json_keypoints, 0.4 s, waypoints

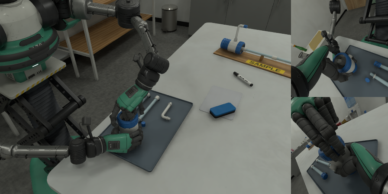R 493 33 52, -18 93 -33, 98 20 1, 43, tips 14 17 123, 21 76 124, 4 75 125, -13 80 121, -27 84 109. L 502 15 128, -2 1 -100, 50 87 0, 91, tips 15 4 124, 24 -103 125, 6 -101 126, -10 -41 59, -22 -40 54. Base. Camera 858 -426 667, -42 66 -63, 86 51 -4
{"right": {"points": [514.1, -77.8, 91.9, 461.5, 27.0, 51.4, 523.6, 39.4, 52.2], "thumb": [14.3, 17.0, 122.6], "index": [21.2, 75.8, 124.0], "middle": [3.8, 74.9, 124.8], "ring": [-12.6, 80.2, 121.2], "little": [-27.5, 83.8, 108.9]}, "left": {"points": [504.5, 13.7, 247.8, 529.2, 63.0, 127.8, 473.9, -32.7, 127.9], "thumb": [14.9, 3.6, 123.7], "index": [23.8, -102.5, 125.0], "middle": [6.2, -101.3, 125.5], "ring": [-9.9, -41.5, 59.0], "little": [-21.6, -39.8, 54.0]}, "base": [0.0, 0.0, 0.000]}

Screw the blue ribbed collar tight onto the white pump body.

{"right": {"points": [513.9, -77.9, 91.8, 468.6, 28.4, 51.1, 516.3, 37.8, 51.9], "thumb": [16.5, 63.1, 105.8], "index": [20.6, 49.7, 118.0], "middle": [4.8, 58.9, 117.8], "ring": [-12.1, 70.3, 119.6], "little": [-27.5, 81.4, 109.3]}, "left": {"points": [504.4, 18.4, 249.3, 484.7, 66.2, 129.3, 515.1, -32.8, 129.5], "thumb": [14.8, 2.6, 124.7], "index": [23.7, -98.8, 125.1], "middle": [6.2, -96.5, 125.5], "ring": [-9.8, -40.1, 65.4], "little": [-21.7, -39.8, 56.7]}, "base": [0.0, -0.1, 0.000]}
